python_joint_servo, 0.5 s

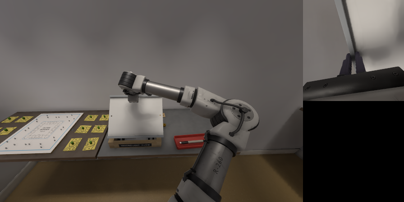R joints 49 109 -73 116 -108 79 -19, 791 103 284, 72 3 -69, -69 -2 -72, 12. Torso joints 627. Base. Camera 259 1 589, 84 1 -54, 1 -100 0
arm.servo_j([0.855, 1.906, -1.271, 2.025, -1.890, 1.384, -0.331])
arm.gripper.move(0.012)
torso.move(0.627)
base.move(0.000, 0.000, 0.000)

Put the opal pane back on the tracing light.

arm.servo_j([0.831, 1.918, -1.272, 2.017, -1.864, 1.403, -0.326])
arm.gripper.move(0.000)
